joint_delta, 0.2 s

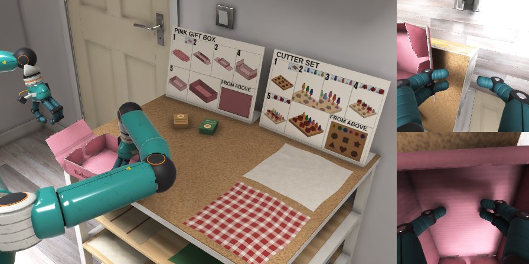R joints 112 49 -72 90 93 -86 -121, 548 -61 12, -2 9 -100, -99 -12 1, 60, tips 0 -39 137, 12 38 138, -12 38 139. L joints 105 93 -64 105 -66 81 136, 499 283 98, 3 -29 -96, -12 95 -29, 46, tips 0 32 130, 12 -31 130, -12 -31 130. Torso joints 343. Base. Camera -197 -973 897, 65 55 -53, 64 -76 0

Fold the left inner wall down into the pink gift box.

R490499496502492513500501t500499500i500500504m500500500 L499498499498499500499501t500500500i500500500m500500500 B500500500
